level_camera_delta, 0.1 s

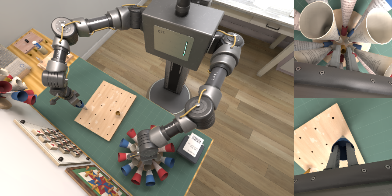R -495 790 318, -3 100 -4, -73 0 68, 17. L -62 842 26, -11 99 0, -3 0 100, 14. Base. Camera 925, -6 91 40, 100 7 0

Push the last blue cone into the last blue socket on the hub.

R500493500500500500503 L500501500500500500496
